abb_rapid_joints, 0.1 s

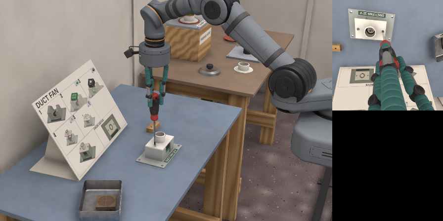R joints -37 48 48 66 -22 78 98, 641 5 1059, 0 0 -100, -76 65 0, 31. Torso joints 874. Base. Camera 2 1384 1792, 35 -82 -45, -91 -40 2
MoveAbsJ [-37.3,48.3,48.2,65.9,-22.2,77.6,97.7], vmax, fine, tool0;
g_MoveTo 31.1;
Set_torso [874.3];
Set_base [0.0,0.0,0.0];

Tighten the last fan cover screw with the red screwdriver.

MoveAbsJ [-41.7,53.6,50.8,61.0,-23.2,80.0,124.6], vmax, fine, tool0;
g_MoveTo 0.0;
